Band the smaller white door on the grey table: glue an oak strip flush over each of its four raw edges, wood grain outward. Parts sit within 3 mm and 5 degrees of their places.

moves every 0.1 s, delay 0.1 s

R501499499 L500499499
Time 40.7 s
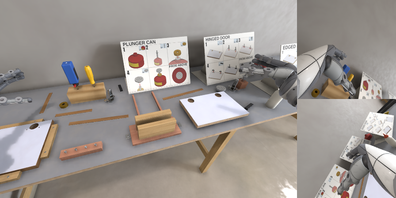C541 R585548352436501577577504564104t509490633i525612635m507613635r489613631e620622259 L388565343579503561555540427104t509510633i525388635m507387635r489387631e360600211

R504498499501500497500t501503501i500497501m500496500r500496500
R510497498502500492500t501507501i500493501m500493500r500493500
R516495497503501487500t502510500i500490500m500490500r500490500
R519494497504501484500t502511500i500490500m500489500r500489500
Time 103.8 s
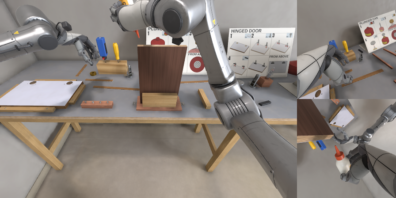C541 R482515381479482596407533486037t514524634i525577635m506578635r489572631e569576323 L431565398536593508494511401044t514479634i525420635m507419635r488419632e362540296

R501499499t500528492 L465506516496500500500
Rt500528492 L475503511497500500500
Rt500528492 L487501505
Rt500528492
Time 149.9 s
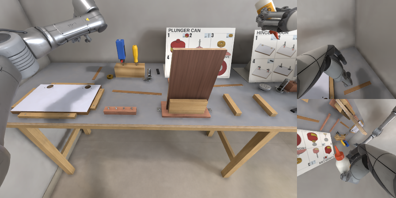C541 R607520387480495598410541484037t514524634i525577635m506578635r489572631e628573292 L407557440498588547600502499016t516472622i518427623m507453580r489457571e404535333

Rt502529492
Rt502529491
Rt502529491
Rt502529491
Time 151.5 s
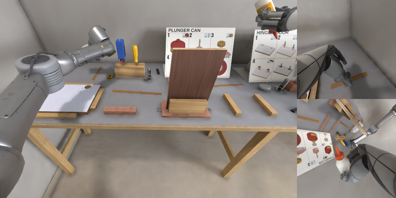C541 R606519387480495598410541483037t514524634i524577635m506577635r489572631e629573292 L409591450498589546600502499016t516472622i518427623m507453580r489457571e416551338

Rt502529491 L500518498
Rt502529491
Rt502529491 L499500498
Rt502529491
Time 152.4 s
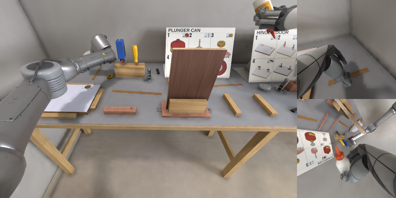C541 R602518387480495598409539484037t514524634i524577635m506578635r489572631e628574292 L410598450499588547600502499016t516472622i518427623m507453580r489457571e416556338

R451488491501503505500t501529491e488507510
R451488492500503505500t501529491e486506512
R451489492500502505500t501529491
R450491491501502505500t501529491
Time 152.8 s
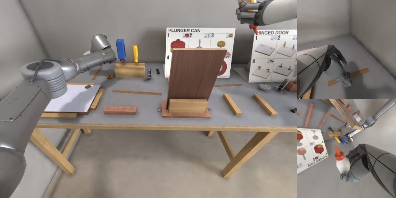C541 R583514384486494599406533489037t514524634i525577635m506578635r489572631e624576296 L410598450499588547600502499016t516472622i518427623m507453580r489457571e416556338

R449494491501502505500t501529491
R450496491500502505500t501529491e482502515
R450498491500503505500t501529491
R449501491500503506500t501529491
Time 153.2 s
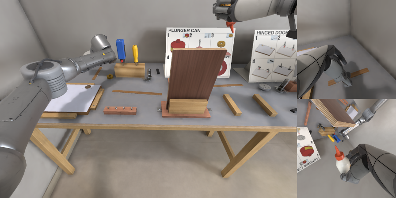C541 R561511381491493599404526494037t514524634i525577635m507578635r489572631e618576301 L410598450499588547600502499016t516472622i518427623m507453580r489457571e416556338

R450504491500502505500t501529491
R450504491501502505500t501529491
R451504491501502505500t501529491
R452504491500502505500t501529491
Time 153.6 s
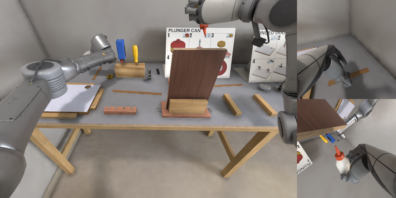C541 R539513378497492600402518499037t514524634i525577635m507578635r489572631e609577307 L410598450499588547600502499016t516472622i518427623m507453580r489457571e417556338

R458504492500502504500t501529491
R468503494500502503500t501529491
R481501495500501502500t501529491
R493500496t501529491
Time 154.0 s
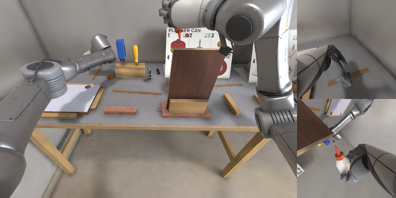C541 R521515375502491600401511503037t514524634i525577635m507578635r489572631e597577314 L410598450499588547600502499016t516472622i518427623m507453580r489457571e417556338

Rt501529491
Rt501529491
Rt501529491
Rt501529491
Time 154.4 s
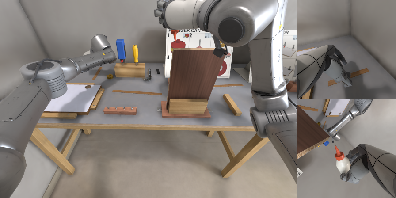C541 R519515375502491600401511503037t514524634i525577635m507578635r489572631e595578315 L410598450499588547600502499016t516472622i518427623m507453580r489457571e417556338

R501499499t501529491
R502499499t501529491
Rt501529491
Rt501529491
Rt501529491
Rt501529491
R501500498t501529491
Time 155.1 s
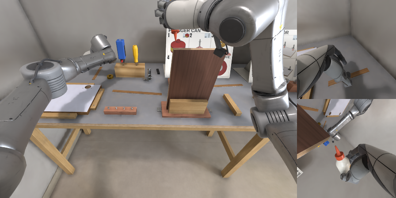C541 R519515375502492600401511503037t514524634i525577635m507578635r489572631e596578314 L410598450499588547600502499016t516472622i518427623m507453580r489457571e417556338

R500505499t501529491
R500510499t501529491
R500513499t501529491
R501512499t501529491
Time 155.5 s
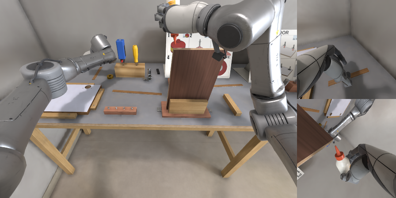C541 R519518375502492600401511503037t514524634i525577635m507578635r489572631e596580314 L410598450499588547600502499016t516472622i518427623m507453580r489457571e417556338

R508507499t501529491
R515501498t501529491
R518499498t501529491
R519499498t501529491
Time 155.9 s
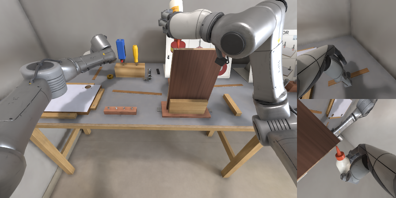C541 R522521375502491600401511503037t514524634i525577635m507578635r489572631e599584311 L410598450499588547600502499016t516472622i518427623m507453580r489457571e417556338

R519499499t501529491
R518499499t501529491
R518499499500500501500t501529491
R518499498t501529491
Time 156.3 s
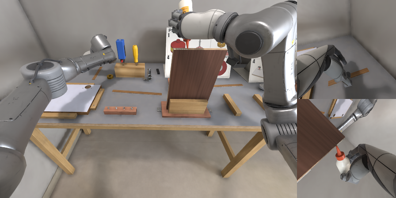C541 R530522375502492600401511503037t514524634i525577635m507578635r489572631e604585308 L410598450499588547600502499016t516472622i518427623m507453580r489457571e417556338

R518499498t501529491
R518498499t501529491
R518498499t501529491
R518499499t501529491
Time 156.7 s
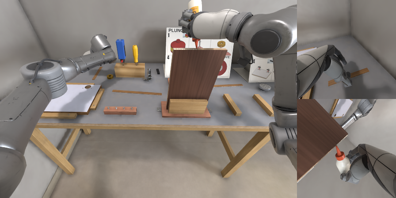C541 R539521375502492600401510502037t514524634i525577635m507578635r489572631e609586304 L410598450499588547600502499016t516472622i518427623m507453580r489457571e417556338

R518499499t501529491
R518499498t501529491
R518499498t501529491
R518499499t501529491
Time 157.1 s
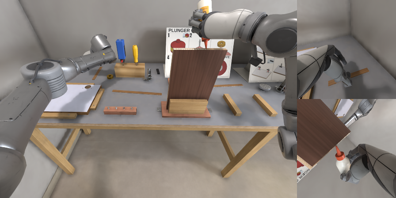C541 R547521375502492600401510502037t514524634i525577635m507578635r489572631e613587300 L410598450499588547600502499016t516472622i518427623m507453580r489457571e417556338

R518499499t501529491
R518499499t501529491
R517499498t501529491
R517499498t501529491
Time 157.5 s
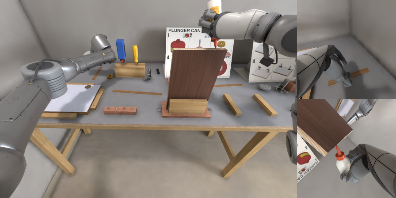C541 R555522375502492600401510502037t514524634i525577635m507578635r489572631e617588297 L410598450499588547600502499016t516472622i518427623m507453580r489457571e416556338

R518498499t501529491
R518497499t501529491
R518487499t501529491
R521478499500500498500t501529491
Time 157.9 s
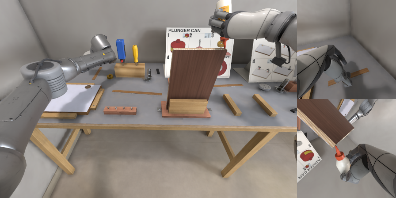C541 R563521375502492600401510502037t514524634i525577635m507578635r489572631e621589293 L410598450499588547600502499016t516472622i518427623m507453580r489457571e416556338

R533484501500498495500t501529491
R545494503501495492500t501529491
R552501504501494490500t501529491
R553504505500494489500t501529491
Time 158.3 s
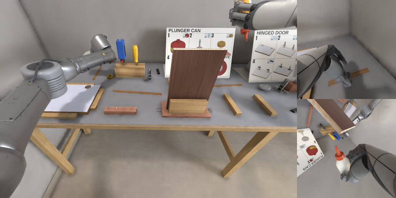C541 R579516376495492600402519497037t514524634i525577635m507578635r489572631e626583290 L410598450499588547600502499016t516472622i518427623m507453580r489457571e417556338

R551506505500495489500t501529491
R548505504500495490500t501529491e507490496
R539504503500496492500t501529491
R527502502500498494500t501529491
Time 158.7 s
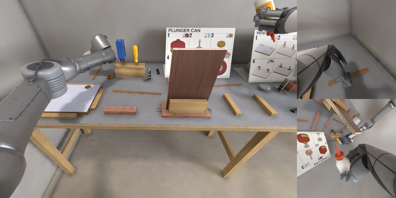C541 R600518378485493599407534488037t514524634i525577635m507578635r489572631e632579286 L410598450499588547600502499016t516472622i518427623m507453580r489457571e416556338

R514501501t501529491
R503500500500500499500t501529491
Rt501529491
Rt501529491
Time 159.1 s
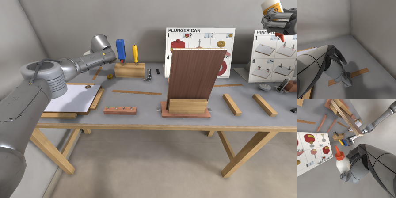C541 R606519379482493598408538486037t514524634i525577635m507578635r489572631e633577285 L410598450499588547600502499016t516472622i518427623m507453580r489457571e416556338

Rt501529491
Rt501529491
Rt501529491
R498498499t501529491 L499499497
Rt501529491
Rt501529491
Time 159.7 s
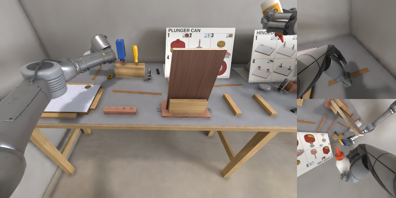C541 R606519379483493598408537487037t514524634i525577635m507578635r489572631e633577285 L410598450499588547600502499016t516472622i518427623m507453580r489457571e416556338

Rt501529491
Rt501529491
Rt501529491 L499506498
Rt501529491 L499518497
Rt501529491 L499526497
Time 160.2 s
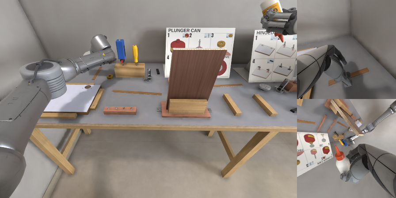C541 R605519379483493598408537487037t514524634i525577635m507578635r489572631e633577285 L410599450499588547600502499016t516472622i518427623m507453580r489457571e416557338

Rt501529491 L499528497501500501500
Rt501529491 L500523497
Rt501529491 L500516498
Rt501529491 L499508498
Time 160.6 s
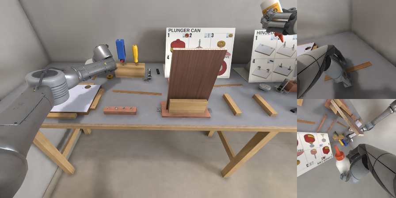C541 R605519379483493598408537486037t514524634i525577635m507578635r489572631e633577285 L410610449498588547600503499016t516472622i518427623m507453580r489457571e416563337

Rt501529491 L499503497
Rt501529491
Rt501529491
Rt501529491
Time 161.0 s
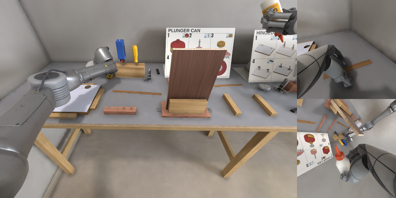C541 R605519379483493598408537487037t514524634i525577635m507578635r489572631e633577285 L410613449498588548600503499015t516471622i518427623m507453580r489457571e417565337

Rt501529491 Lt500497500i500503500
Rt501529491 Lt500496501i500504501
Rt501529491
Rt501529491 Lt501496500i501505500
Rt501529491 Lt501496500i501506499
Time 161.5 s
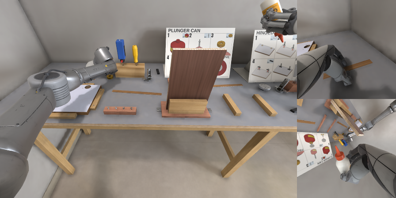C541 R606519379483493598408537487037t514524634i525577635m507578635r489572631e633577285 L410613449498588547600503499010t517468622i518430624m507453580r489457571e417565337

Rt501529491 Lt501495500i501506499
Rt501529491 Li500505500
Rt501529491 Lt501496500i500504500
Rt501529491 Lt500499500i500501499
Rt501529491 Lt500497499i500504498m500500497r500500497
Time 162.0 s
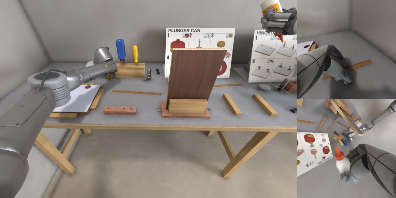C541 R605519379483493598408537487037t514524634i525577635m507578635r489572631e633577285 L410613449498588547600503499004t517464622i519435624m507453580r489457571e416565337

Rt501529491 L499499499t500497499
Rt501529491 L499497498t500496499m500500496r500500497
Rt501529491 L499494498t500496499m500500497r500500497e504495502
Rt501529491 L499491498m500500497
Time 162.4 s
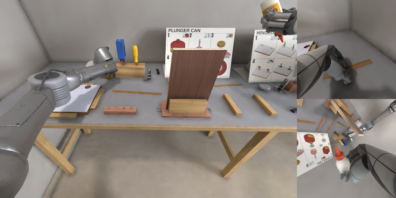C541 R606519379483493598408537487037t514524634i525577635m507578635r489572631e633577285 L410612449498588547600503499004t517464622i518435624m507453577r489457569e417564337

Rt501529491 L500488498t500497499m500500497r500499498
Rt501529491 L500486498r500499498
R499499499t501529491 L500483498m500500499r500499499
Rt501529491 L499481498
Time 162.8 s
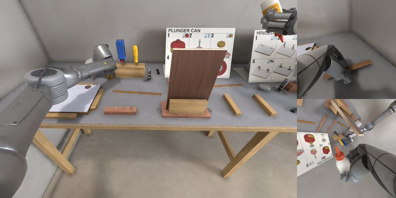C541 R606519379483493598408537487037t514524634i525577635m507578635r489572631e633577285 L410608449498588547600503499004t517464622i518435624m507453573r489456566e415561337

Rt501529491 L499485498
Rt501529491 L499493498
Rt501529491
Rt501529491
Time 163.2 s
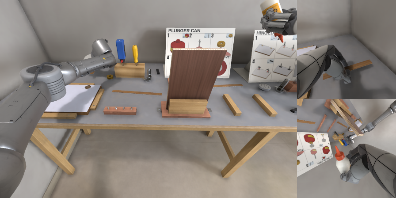C541 R605519379483493598408537487037t514524634i525577635m507578635r489572631e633577285 L409602449498588547600503499004t517464622i518435624m507453573r489455565e415559337

Rt501529491
Rt501529491 L500490498
Rt501529491 L500476498
Rt501529491 L502463494500502499500
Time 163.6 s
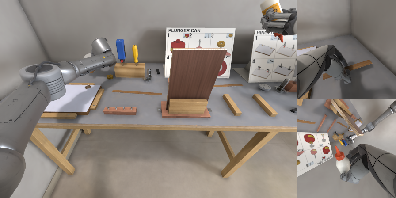C541 R605519379483493598408537486037t514524634i525577635m507578635r489572631e633577285 L410601449498588547600503499004t517464622i518435624m507453573r489455565e415558337

Rt501529491e499500502 L506456487500505499500e484476495
Rt501529491 L511456479500509500500
Rt501529491 L518463470499513500500
Rt501529491 L522468464499515499500
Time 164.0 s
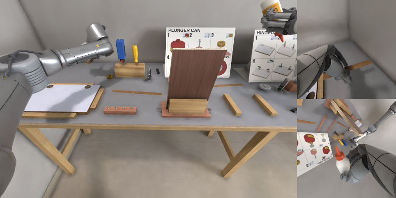C541 R605519379483493598408537486037t514524634i525577635m507578635r489572631e633577285 L414581443502588548599503489004t517464622i518435624m507453573r489455565e405548334

Rt501529491 L524471462499516499500
Rt501529491 L524471462499517499500t500496499i501504498e471484481
Rt501529491 L524471462499517499500t500496499m500500499r500500499e475484482
Rt501529491 L525472463499517499500t500496499e479485483
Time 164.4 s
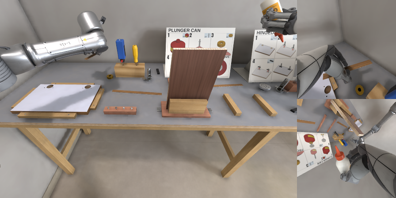C541 R605519379483493598408537486037t514524634i525577635m507578635r489572631e633577285 L425569427514588546594503465004t517464622i519435624m507453573r489455565e390541325

Rt501529491 L527473464499517499500t500495498
Rt501529491 L529473464499517499500t500495498r500499499
Rt501529491 L531474466499517499500
Rt501529491 L533476468499517499500
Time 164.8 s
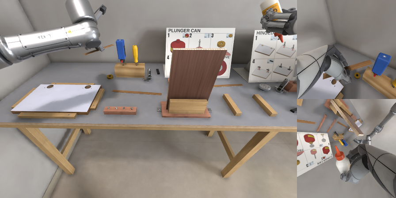C541 R606519379483493598408537486037t514524634i525577635m507578635r489572631e633577285 L438557411525588541582503443004t517464622i519435624m507453572r489455564e381535318

Rt501529491 L536477469499517499500e499488496
Rt501529491 L538478470499517499500e502489499
Rt501529491 L540480472499517499500e506489502
Rt501529491 L543482474499517499500
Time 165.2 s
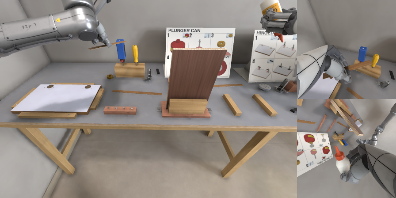C541 R606519379483493598408537487037t514524634i525577635m507578635r489572631e633577285 L455547398535587533566502425004t517464622i519435624m507453572r489454564e380530316

Rt501529491 L544483476499516499500
Rt501529491 L545485478499516499500
Rt501529491 L547486480500516499500
Rt501529491 L548488481500515499500
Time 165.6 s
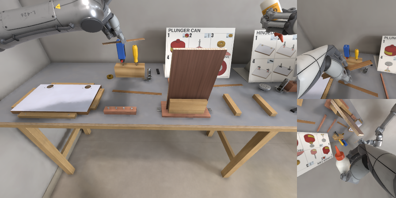C541 R606519379483493598408537487037t514524634i525577635m507578635r489572631e633577285 L472541389542588524548501412004t517464622i519435624m507453572r489454564e385526319

Rt501529491 L548488482500515499500e525494515
Rt501529491 L547490483500515499500e526494514
Rt501529491 L547489482500515499500
Rt501529491 L547489482500514499500
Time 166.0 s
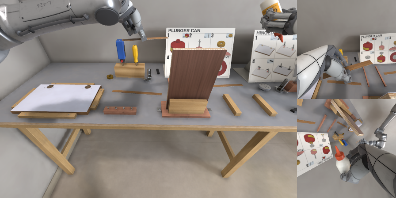C541 R605519379483493598408537487037t514524634i525577635m507578635r489572631e633577285 L497536380547587513525501403004t517464622i519435624m507453572r489454564e396524325

Rt501529491 L548489483500514499500
Rt501529491 L548490482500513499500
Rt501529491 L547491481500512499500e534494511
Rt501529491 L547494479500509499500t500496499m500499499
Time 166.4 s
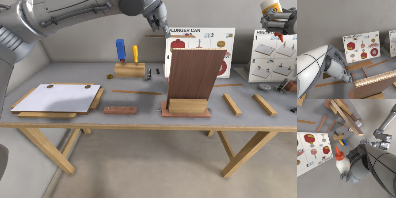C541 R605519379483493598408537487037t514524634i525577635m507578635r489572631e633577285 L516532373549587504507501400004t517464622i519435624m507453572r489454564e410522331

Rt501529491 L546498477
Rt501529491 L539503479501502499500
Rt501529491 L529507484
Rt501529491 L516506490
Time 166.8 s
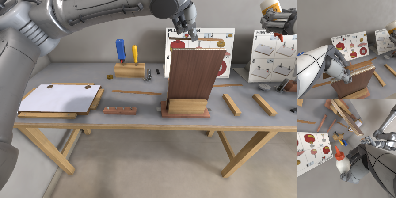C541 R605519379483493598408537487037t514524634i525577635m507578635r489572631e632577285 L537532363549587500497501400004t517464622i519435624m507452571r489454564e425519335

Rt501529491 L505502495t499497499i500503499m500501501
Rt501529491 Lt499497499r500501501
Rt501529491 Lt499497499m500501502
Rt501529491 Lt500497499m500500501
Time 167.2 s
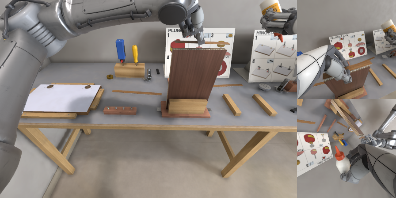C541 R605519379483493598408537487037t514524634i525577635m507578635r489572631e633577285 L541534362550587500497501400004t517464622i518435624m507453572r489455564e429520336

Rt501529491
Rt501529491
Rt501529491 L498499500
Rt501529491
Rt501529491
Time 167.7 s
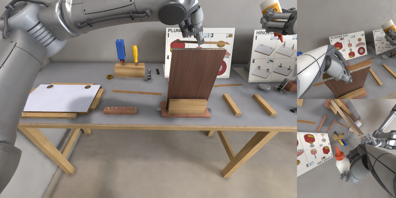C541 R605519379483493598408537487037t514524634i525577635m507578635r489572631e633577285 L540534362550587500497501400004t517464622i518435624m507453573r489455565e429520336

Rt501529491
Rt501529491
Rt501529491 L498500499
Rt501529491 L497504499499500498500
Rt501529491 L496509499498500497500
Rt501529491 L496509499t500497499r500500501
Rt501529491 L497507499499500499500t500497499
